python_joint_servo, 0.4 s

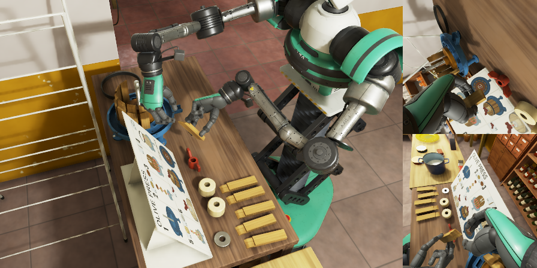R joints 85 10 -53 54 77 -95 6, 571 -13 246, -48 2 -88, 69 62 -36, 23, tips 14 28 125, 24 66 126, 6 66 126, -10 40 66, -21 39 59. L joints 58 22 -77 115 -1 -89 -14, 494 2 141, 72 55 -42, -45 83 32, 24, tips 15 -28 124, 23 -67 125, 6 -67 125, -10 -43 56, -22 -42 51. Torso joints 270. Base. Camera 877 710 1018, -33 -59 -74, -88 47 2
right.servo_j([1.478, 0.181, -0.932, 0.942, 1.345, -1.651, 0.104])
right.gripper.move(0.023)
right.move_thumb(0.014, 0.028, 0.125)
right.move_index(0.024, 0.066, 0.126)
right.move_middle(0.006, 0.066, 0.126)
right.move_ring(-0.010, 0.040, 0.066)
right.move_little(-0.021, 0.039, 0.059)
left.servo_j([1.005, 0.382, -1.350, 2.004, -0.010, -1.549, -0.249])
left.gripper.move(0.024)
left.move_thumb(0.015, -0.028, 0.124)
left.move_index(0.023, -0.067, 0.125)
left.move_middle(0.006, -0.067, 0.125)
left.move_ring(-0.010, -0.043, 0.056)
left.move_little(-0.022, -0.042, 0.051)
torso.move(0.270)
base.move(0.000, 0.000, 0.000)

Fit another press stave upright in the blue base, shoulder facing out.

right.servo_j([1.458, 0.169, -0.942, 0.977, 1.329, -1.666, 0.249])
right.move_thumb(0.015, 0.027, 0.125)
right.move_middle(0.006, 0.067, 0.126)
right.move_ring(-0.010, 0.041, 0.065)
left.servo_j([1.005, 0.382, -1.350, 2.003, -0.009, -1.548, -0.251])
left.gripper.move(0.010)
left.move_thumb(0.016, -0.035, 0.122)
left.move_index(0.024, -0.063, 0.124)
left.move_middle(0.006, -0.064, 0.124)
left.move_little(-0.021, -0.042, 0.051)
